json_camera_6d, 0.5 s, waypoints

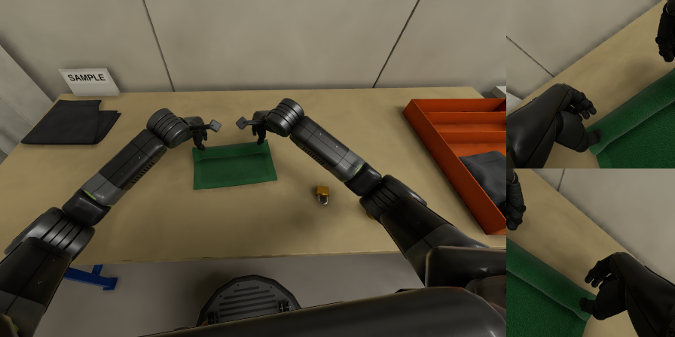R 16 -109 711, -12 51 85, -22 -85 48, 27, tips 15 26 125, 21 68 126, 4 68 125, -13 68 121, -28 70 109. L -170 -88 695, 8 49 87, 5 87 -49, 26, tips 15 -26 124, 21 -68 126, 4 -67 125, -12 -68 122, -28 -70 109. Base. Head -8 52. Camera 586, 0 -59 -81
{"right": {"position": [0.016, -0.109, 0.711], "rotation": [-0.968, 0.129, -0.215, -0.220, -0.848, 0.482], "gripper": 0.027, "thumb": [0.015, 0.026, 0.125], "index": [0.021, 0.068, 0.126], "middle": [0.004, 0.068, 0.125], "ring": [-0.013, 0.068, 0.121], "little": [-0.028, 0.070, 0.109]}, "left": {"position": [-0.170, -0.088, 0.695], "rotation": [0.995, -0.087, -0.043, 0.055, 0.868, -0.494], "gripper": 0.026, "thumb": [0.015, -0.026, 0.124], "index": [0.021, -0.068, 0.126], "middle": [0.004, -0.067, 0.125], "ring": [-0.012, -0.068, 0.122], "little": [-0.028, -0.070, 0.109]}, "base": [0.000, 0.000, 0.000], "head": [-0.140, 0.909]}

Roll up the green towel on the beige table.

{"right": {"position": [0.015, -0.121, 0.719], "rotation": [-0.970, 0.105, -0.218, -0.222, -0.747, 0.626], "gripper": 0.027, "thumb": [0.015, 0.026, 0.124], "index": [0.021, 0.068, 0.126], "middle": [0.004, 0.068, 0.125], "ring": [-0.013, 0.067, 0.121], "little": [-0.028, 0.070, 0.109]}, "left": {"position": [-0.171, -0.101, 0.703], "rotation": [0.993, -0.112, -0.048, 0.056, 0.768, -0.638], "gripper": 0.027, "thumb": [0.015, -0.026, 0.125], "index": [0.021, -0.068, 0.126], "middle": [0.004, -0.068, 0.125], "ring": [-0.012, -0.068, 0.122], "little": [-0.027, -0.070, 0.109]}, "base": [0.000, 0.000, 0.000], "head": [-0.140, 0.909]}
